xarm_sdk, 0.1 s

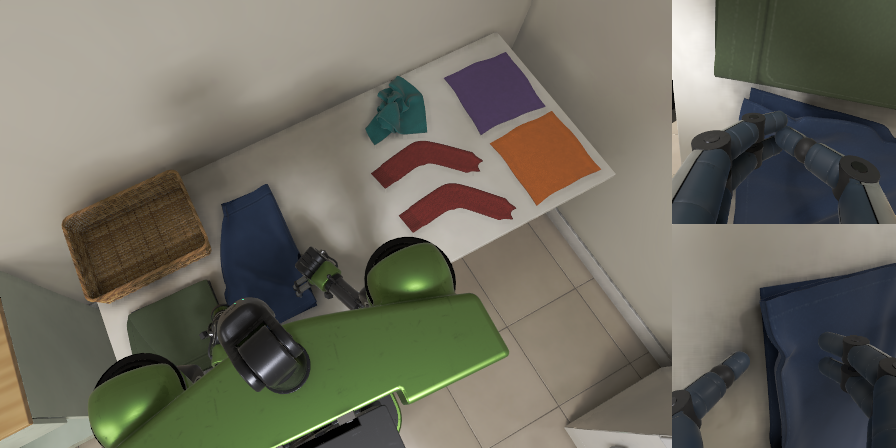R 337 -86 38, 0 42 -91, 0 91 42, 57, tips 0 -38 146, 12 36 147, -12 36 147. L 316 173 67, 0 0 -100, 99 14 0, 0, tips 0 2 141, 12 -6 147, -12 -7 147. Base. Camera -54 -60 1560, 34 -12 -93, -41 -91 -3
right.set_servo_cartesian([337.3, -86.2, 38.3, 155.1, -0.1, -180.0])
right.set_gripper_position(382)
right.move_thumb(0.0, -37.7, 145.8)
right.move_index(11.5, 36.1, 146.6)
right.move_middle(-11.5, 36.1, 146.7)
left.set_servo_cartesian([316.2, 172.8, 67.3, 179.9, 0.0, 98.2])
left.set_gripper_position(0)
left.move_thumb(0.0, 1.7, 141.4)
left.move_index(11.5, -6.0, 146.6)
left.move_middle(-11.5, -6.7, 146.6)
base.move(0.0, 0.0, 0.0)

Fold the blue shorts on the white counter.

right.set_servo_cartesian([337.4, -87.0, 37.9, 155.1, -0.1, -180.0])
right.set_gripper_position(381)
right.move_thumb(0.0, -37.7, 145.7)
right.move_index(11.5, 36.6, 146.8)
right.move_middle(-11.5, 36.4, 146.8)
left.move_thumb(0.0, 5.1, 142.8)
left.move_index(11.5, -7.7, 147.1)
left.move_middle(-11.5, -7.1, 146.6)
base.move(0.0, -0.1, 0.0)
